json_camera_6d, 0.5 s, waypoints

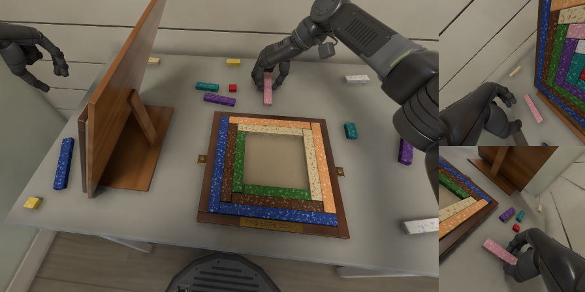R 143 -179 615, 2 54 84, -100 -7 7, 20, tips 15 29 124, 24 64 125, 6 64 125, -10 40 66, -22 39 59. L -355 -144 441, 2 54 84, -28 81 -51, 34, tips 15 -22 125, 24 -72 126, 6 -72 126, -10 -40 66, -21 -38 59. Base. Head 6 47. Camera 1241, -2 -54 -84
{"right": {"position": [0.143, -0.179, 0.615], "rotation": [-0.098, 0.838, -0.537, -0.995, -0.073, 0.068], "gripper": 0.020, "thumb": [0.015, 0.029, 0.124], "index": [0.024, 0.064, 0.125], "middle": [0.006, 0.064, 0.125], "ring": [-0.010, 0.040, 0.066], "little": [-0.022, 0.039, 0.059]}, "left": {"position": [-0.355, -0.144, 0.441], "rotation": [0.961, 0.223, -0.163, -0.276, 0.815, -0.510], "gripper": 0.034, "thumb": [0.015, -0.022, 0.125], "index": [0.024, -0.072, 0.126], "middle": [0.006, -0.072, 0.126], "ring": [-0.010, -0.040, 0.066], "little": [-0.021, -0.038, 0.059]}, "base": [0.000, 0.000, 0.000], "head": [0.106, 0.821]}

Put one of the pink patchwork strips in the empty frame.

{"right": {"position": [0.145, -0.179, 0.564], "rotation": [-0.098, 0.830, -0.550, -0.994, -0.051, 0.101], "gripper": 0.003, "thumb": [0.016, 0.040, 0.121], "index": [0.023, 0.058, 0.124], "middle": [0.006, 0.058, 0.123], "ring": [-0.010, 0.040, 0.061], "little": [-0.021, 0.039, 0.055]}, "left": {"position": [-0.355, -0.144, 0.441], "rotation": [0.961, 0.223, -0.163, -0.276, 0.814, -0.511], "gripper": 0.034, "thumb": [0.015, -0.022, 0.125], "index": [0.024, -0.072, 0.126], "middle": [0.006, -0.072, 0.126], "ring": [-0.010, -0.040, 0.066], "little": [-0.021, -0.039, 0.059]}, "base": [0.000, 0.000, 0.000], "head": [0.107, 0.822]}
